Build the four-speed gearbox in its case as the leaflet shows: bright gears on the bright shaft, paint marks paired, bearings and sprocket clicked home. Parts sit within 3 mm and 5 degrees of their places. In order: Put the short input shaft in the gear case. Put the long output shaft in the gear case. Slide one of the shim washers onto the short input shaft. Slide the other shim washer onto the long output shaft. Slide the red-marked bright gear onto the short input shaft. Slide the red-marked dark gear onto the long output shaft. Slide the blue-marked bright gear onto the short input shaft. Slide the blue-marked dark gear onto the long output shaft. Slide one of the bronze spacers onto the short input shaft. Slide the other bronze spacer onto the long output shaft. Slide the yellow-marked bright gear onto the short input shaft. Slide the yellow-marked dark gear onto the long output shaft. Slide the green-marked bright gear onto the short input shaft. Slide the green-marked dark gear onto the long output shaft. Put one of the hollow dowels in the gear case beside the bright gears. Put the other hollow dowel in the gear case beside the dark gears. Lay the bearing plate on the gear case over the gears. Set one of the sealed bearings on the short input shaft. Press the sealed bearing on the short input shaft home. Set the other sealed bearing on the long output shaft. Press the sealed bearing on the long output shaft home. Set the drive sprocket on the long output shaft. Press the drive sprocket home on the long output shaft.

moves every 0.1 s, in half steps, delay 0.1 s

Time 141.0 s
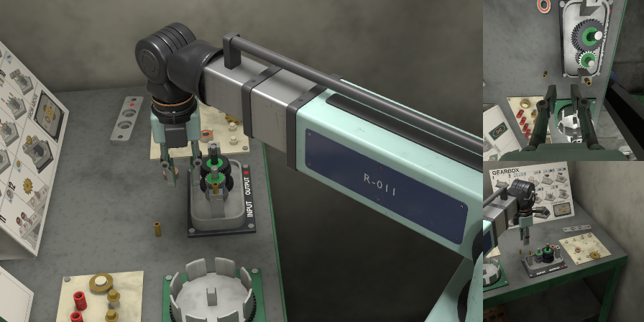C538 R463698495500600500600500505026e484641478

R437592490
R464584495
R486556498
R496528499
hold
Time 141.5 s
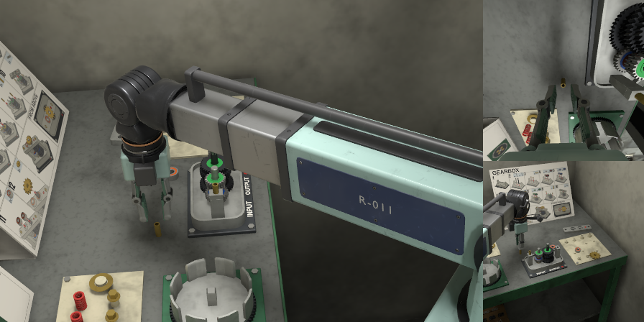C538 R452714493500600500600500505026e472654478

hold
hold
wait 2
R500512500
R501526501
R501536501
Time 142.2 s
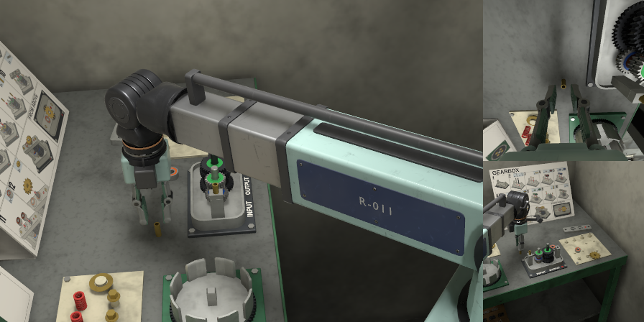C538 R452716493500600500600500505026e472656478

R500536500
R500526500
hold
hold
hold
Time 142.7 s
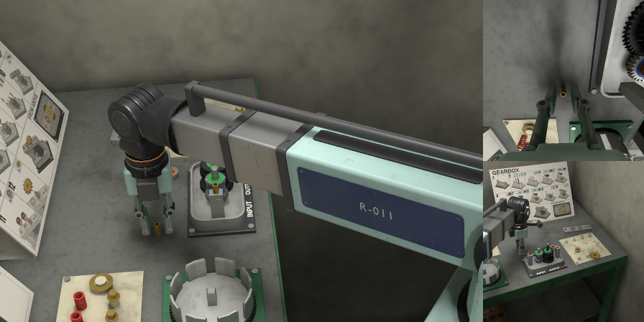C538 R452722493500600500600500505026e472661478

R500500500500500500474
hold
hold
hold
hold
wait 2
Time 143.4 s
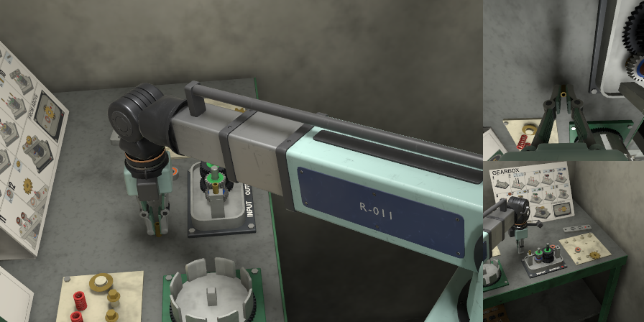C538 R452722493500600500600500505009e472661478

hold
R500476500
R501452501
R508420509
R515404522
R528400541
R539408559
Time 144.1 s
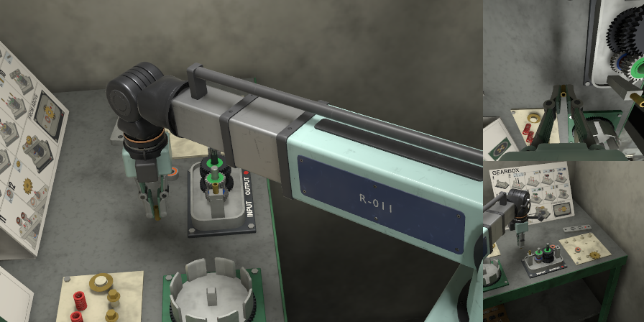C538 R453711495500600500600500505009e473652479

R551424575
R559442587
R564462597
R567478599
R567496599
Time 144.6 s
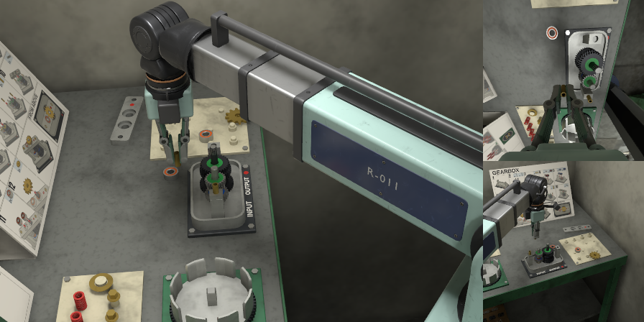C538 R464695510500600499600500505009e481639492

R562514593
R548530572
R531540549
R517532526
hold
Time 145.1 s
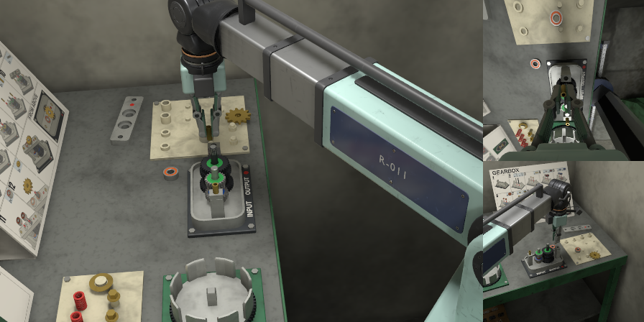C538 R475698528500600499600500505009e490641508

R503506503
hold
hold
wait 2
R499510499
R499520499
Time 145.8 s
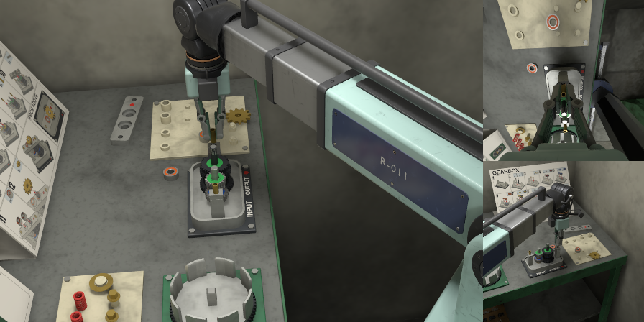C538 R476700529500600500600500505009e491643509

R499526499
R500524500
hold
R500508500
hold
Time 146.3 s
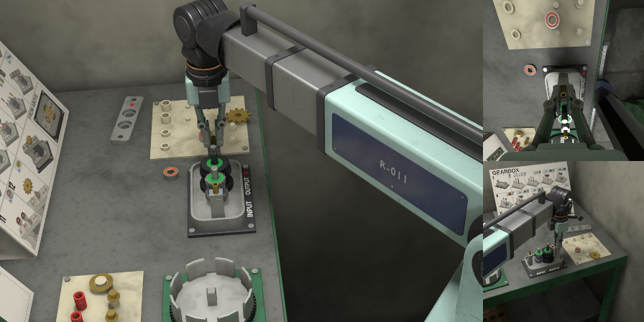C538 R476704529500600500600500505009e491647509

hold
R500502500500500500513
hold
hold
hold
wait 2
